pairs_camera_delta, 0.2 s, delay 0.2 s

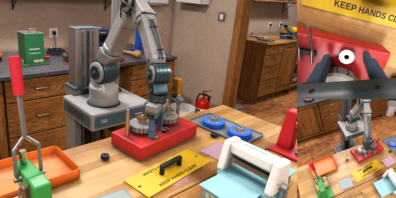R 26 122 1191, -6 94 33, -44 27 -86, 60. Base. Camera 599, 7 -94 -33

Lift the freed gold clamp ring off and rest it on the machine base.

position x=-26 y=-78 z=+9 rotation rx=+0.0 ry=-0.1 rz=+0.0 | base forward=+0 left=+0 turn_left=+0.0
